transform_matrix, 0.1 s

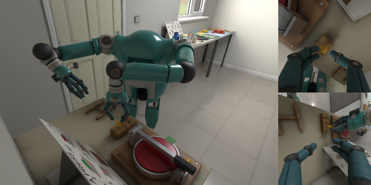R 473 -210 196, 9 66 -74, 44 64 63, 41, tips 0 -30 146, 12 29 147, -12 28 146. L 488 -42 104, 0 0 -100, 11 -99 0, 28, tips 0 24 145, 12 -23 146, -12 -21 147. Base. Camera 1029 137 579, -85 -13 -51, -17 98 4
right matrix: -0.894 0.439 0.088 0.473 0.381 0.643 0.664 -0.210 0.235 0.627 -0.742 0.196; gripper: 0.041; thumb: 0.000 -0.030 0.146; index: 0.012 0.029 0.147; middle: -0.012 0.028 0.146
left matrix: 0.994 0.112 -0.001 0.488 0.112 -0.994 0.001 -0.042 -0.001 -0.001 -1.000 0.104; gripper: 0.028; thumb: 0.000 0.024 0.145; index: 0.012 -0.023 0.146; middle: -0.012 -0.021 0.147
base: 0.000 0.000 0.000

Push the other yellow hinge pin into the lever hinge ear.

right matrix: -0.894 0.439 0.088 0.473 0.381 0.643 0.664 -0.210 0.235 0.627 -0.742 0.197; gripper: 0.042; middle: -0.012 0.029 0.146
left matrix: 0.994 0.112 -0.001 0.488 0.112 -0.994 -0.002 -0.042 -0.001 0.002 -1.000 0.085; gripper: 0.019; thumb: 0.000 0.019 0.145; index: 0.012 -0.018 0.146; middle: -0.012 -0.015 0.147
